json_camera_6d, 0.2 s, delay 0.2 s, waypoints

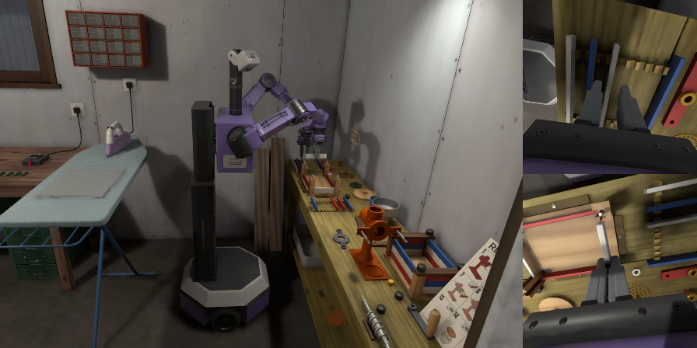R 305 -108 1921, -4 93 37, -9 -38 92, 6. L 266 -116 2153, -4 93 38, 100 0 9, 24. Base. Camera 760, 4 -93 -38
{"right": {"position": [0.305, -0.108, 1.921], "rotation": [-0.995, 0.001, -0.098, -0.091, -0.376, 0.922], "gripper": 0.006}, "left": {"position": [0.266, -0.116, 2.153], "rotation": [-0.086, -0.378, 0.922, 0.996, 0.001, 0.094], "gripper": 0.024}, "base": [0.000, 0.000, 0.000]}

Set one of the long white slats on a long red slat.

{"right": {"position": [0.304, -0.085, 1.930], "rotation": [-0.995, 0.001, -0.100, -0.093, -0.376, 0.922], "gripper": 0.000}, "left": {"position": [0.265, -0.086, 2.165], "rotation": [-0.095, -0.380, 0.920, 0.995, -0.003, 0.102], "gripper": 0.024}, "base": [0.000, 0.000, 0.000]}
